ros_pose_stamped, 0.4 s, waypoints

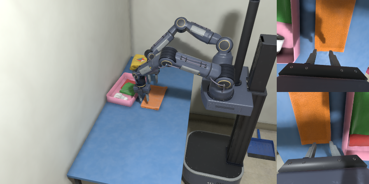R 546 -106 65, -14 5 -99, 99 -5 -14, 45. L 554 136 67, -15 -3 -99, -99 4 15, 42. Base. Camera 188 1443 1159, 24 -76 -60, -96 -28 -3
right_pose: {position: {x: 0.5456, y: -0.1064, z: 0.0651}, orientation: {x: -0.723, y: -0.687, z: 0.033, w: 0.067}}
right_gripper: {position: 0.0445}
left_pose: {position: {x: 0.5544, y: 0.1355, z: 0.0667}, orientation: {x: 0.691, y: -0.719, z: -0.040, w: 0.065}}
left_gripper: {position: 0.0416}
base: {forward: 0.0000, left: 0.0000, turn_left: 0.000}

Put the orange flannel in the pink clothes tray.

right_pose: {position: {x: 0.5393, y: -0.1062, z: 0.0691}, orientation: {x: -0.724, y: -0.687, z: 0.025, w: 0.059}}
right_gripper: {position: 0.0444}
left_pose: {position: {x: 0.5481, y: 0.1358, z: 0.0707}, orientation: {x: 0.691, y: -0.720, z: -0.031, w: 0.054}}
left_gripper: {position: 0.0446}
base: {forward: 0.0003, left: 0.0000, turn_left: 0.000}
